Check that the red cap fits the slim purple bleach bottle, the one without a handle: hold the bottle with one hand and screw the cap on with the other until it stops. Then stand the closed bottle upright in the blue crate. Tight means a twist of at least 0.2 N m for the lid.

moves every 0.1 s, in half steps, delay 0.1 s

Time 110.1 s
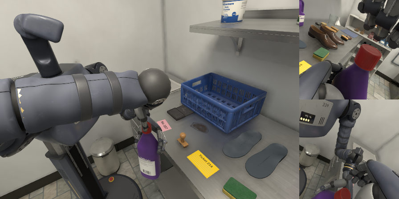C532 R483577346496599510473489596056t515511624i521582625m504583625r488583621l473585609e427519277 L486613352472550418405500532078t515497625i520406626m503404625r486405622l473407608e448644451

R450486410e436534437 L559448543503478497500
R455492413e440534446 L569440550503474497500t502473499r501504500
R463492432e451536458 L575438553502474499500
R476494460e470528473 L576436556502474499500
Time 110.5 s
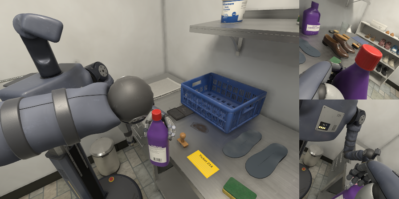C532 R474574329496599511473489596056t515511624i521582625m504583625r488583621l473585609e417525267 L497604359485552416402501519078t515497625i520406626m503404625r486405622l473407608e455641451

R488498482 L574438555502472499500
R495498495 L574436555502472499500
L574438555503472497500e552462498
L573444559503472497500e544464499
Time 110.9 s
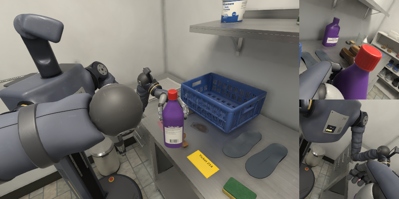C532 R471573323496599511473489596056t515511624i521582625m504583625r488583621l473585609e412529263 L514591371502553415400501499078t514497625i520406626m503403625r487404622l473407608e467634451

L572450563501472498500e537466508
L572458569500472500500e533468517
L575464574500472500500e528470520
L575464576501472498500e527470522
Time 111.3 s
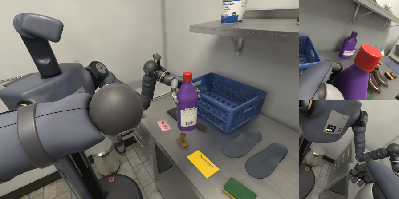C532 R471573323496599510473489596056t515511624i521582625m504583625r488583621l473585609e412528263 L531581385519554418402502478078t514497625i520406626m503403625r487404622l473407608e475627453

L575464576501472498500e526468526
L573464574500472500500e529456545
L573464574500472500500e526452550
L573468576501472498500t505473499r501505500e522448556
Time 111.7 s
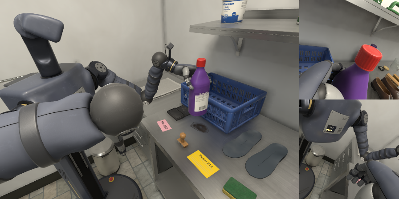C532 R471573323496599510473489596056t515511624i521582625m504583625r488583621l473585609e412528263 L550574403538553424410502457078t514497625i520406626m503403625r487404622l473407608e482617462

L572470578501472498500e517454544
L571478581500476500500e511464534
L571484581500480500500e507462543
L571492583502480501500e503466542
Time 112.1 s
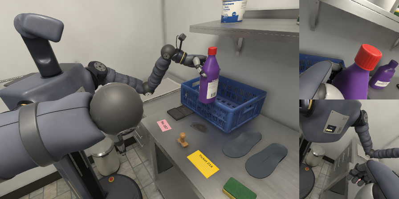C532 R471573324496599510473489596056t515511624i521582625m504583625r488583621l473585609e412528263 L567569421551553432419502441078t515497625i520406626m503404625r487405621l473407608e484608471

L570494585502482499500
L567504580501484498500
L565518574501486498500t502473499r501506500
L560540560500488500500e498504501
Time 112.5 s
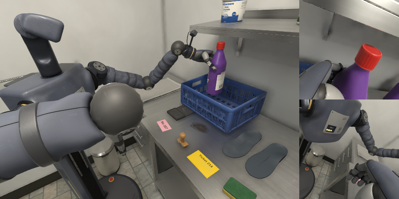C532 R471573324496599510473489596056t515511624i521582625m504583625r488583621l473585609e412528263 L581570437558553439426502432078t515497625i520406626m503404625r487405621l473407608e485604476

L557560549500492500500e495514495
L557572540500494500500
L555576540501494498500
L550576536501494498500
